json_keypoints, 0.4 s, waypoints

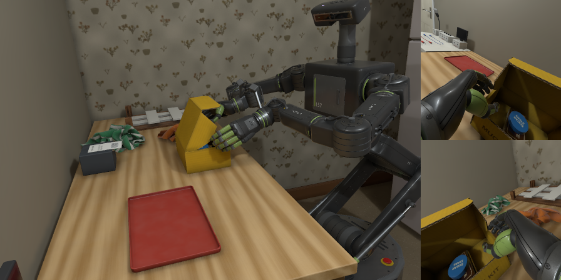R 532 -197 103, 81 30 -51, 44 -88 18, 31, tips 16 25 124, 21 72 126, 4 69 125, -13 70 121, -27 72 109. L 565 3 102, 66 -55 -51, -71 -68 -18, 32, tips 15 -25 124, 21 -74 124, 4 -70 126, -13 -71 122, -28 -71 110. Base. Camera 971 932 456, -36 -87 -33, -91 40 -8
{"right": {"points": [435.2, -232.6, 163.9, 520.7, -174.3, 98.0, 543.2, -219.2, 107.4], "thumb": [15.8, 24.7, 124.1], "index": [20.7, 72.4, 125.5], "middle": [4.1, 69.4, 125.5], "ring": [-12.6, 70.1, 121.1], "little": [-27.3, 71.5, 109.2]}, "left": {"points": [486.3, 68.6, 163.2, 546.9, -15.2, 97.0, 584.0, 20.6, 106.3], "thumb": [15.4, -24.6, 124.2], "index": [21.2, -74.2, 124.3], "middle": [4.5, -69.6, 125.6], "ring": [-12.5, -71.3, 121.7], "little": [-27.6, -71.1, 109.5]}, "base": [0.0, 0.0, 0.000]}

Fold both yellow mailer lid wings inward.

{"right": {"points": [435.4, -232.1, 163.7, 521.1, -174.3, 97.8, 543.1, -217.8, 106.9], "thumb": [15.6, 24.7, 124.1], "index": [21.1, 66.4, 125.4], "middle": [3.2, 69.4, 125.4], "ring": [-12.6, 70.6, 121.1], "little": [-27.4, 71.6, 109.3]}, "left": {"points": [486.1, 68.9, 162.9, 547.9, -14.2, 97.5, 582.8, 19.5, 106.2], "thumb": [15.9, -24.5, 124.4], "index": [21.2, -66.7, 125.8], "middle": [4.5, -69.7, 125.6], "ring": [-12.5, -70.7, 121.7], "little": [-27.7, -71.6, 109.5]}, "base": [0.1, 0.1, 0.000]}
